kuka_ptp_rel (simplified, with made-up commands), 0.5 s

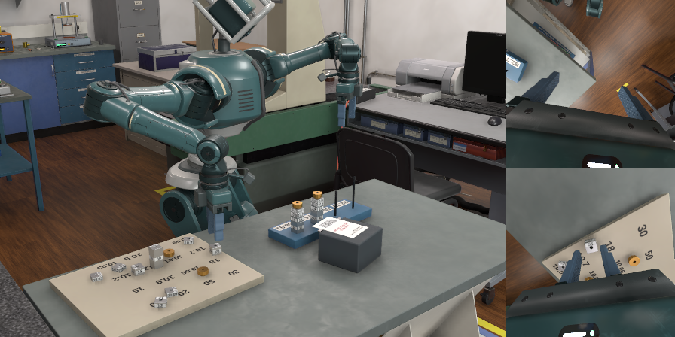R joints 63 111 -81 118 -89 72 -40, 251 -508 73, -1 0 -100, 73 -68 -1, 35. L joints 109 48 -95 118 -74 92 -110, 381 169 210, 0 0 -100, 0 100 0, 110. Torso joints 405. Base. Camera 879 -1665 678, -39 86 -32, 91 41 -1

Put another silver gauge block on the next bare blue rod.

R: PTP_REL {A1 -0.39, A2 -0.10, A3 -0.69, A4 -0.28, A5 -0.31, A6 -0.95, A7 -0.86}
